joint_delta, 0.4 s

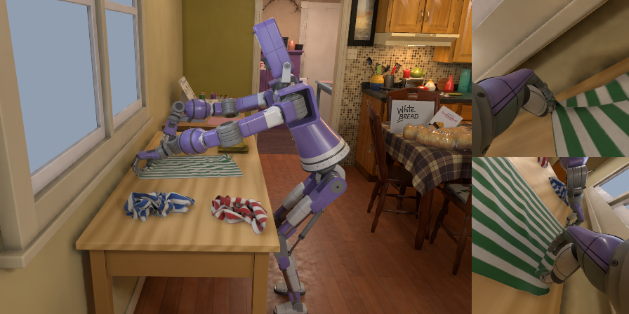R joints 96 25 -56 50 92 -67 -84, 680 -128 868, 33 2 -95, 0 100 2, 52, tips 15 14 124, 21 81 126, 4 81 126, -13 81 122. L joints 101 26 -92 60 16 -38 83, 765 158 833, 41 0 -91, -91 -9 -41, 0, tips 15 -43 123, 21 -56 125, 4 -54 124, -12 -51 122. Torso joints 391. Base. Camera 359 1862 1450, -2 -95 -30, -100 2 2

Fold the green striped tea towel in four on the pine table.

R533399524250521501329488t500505500i500493500m500494500r500493500 L500500500500500501500500t502489496i499510496m500503499r500499500
